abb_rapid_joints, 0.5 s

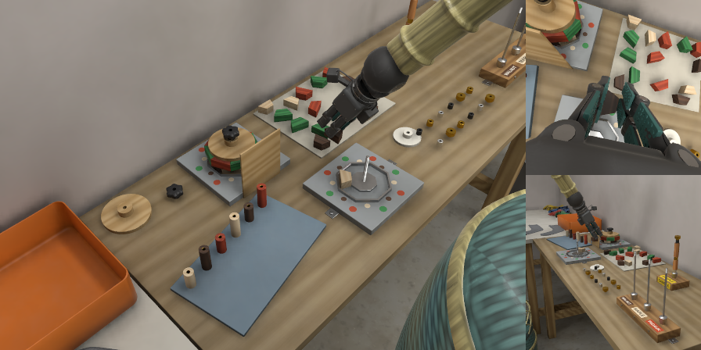R joints 137 7 32 117 -102 -18 -100, 718 48 126, 43 25 -86, 51 -86 1, 24. Torso joints 585. Camera -131 350 865, 69 -11 -71, -18 -98 -2
MoveAbsJ [137.3,7.5,32.1,116.8,-101.8,-18.1,-100.1], vmax, fine, tool0;
g_MoveTo 24.0;
Set_torso [585.3];

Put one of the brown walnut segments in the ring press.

MoveAbsJ [134.3,13.5,38.9,130.4,-122.2,-30.0,-82.1], vmax, fine, tool0;
g_MoveTo 18.2;
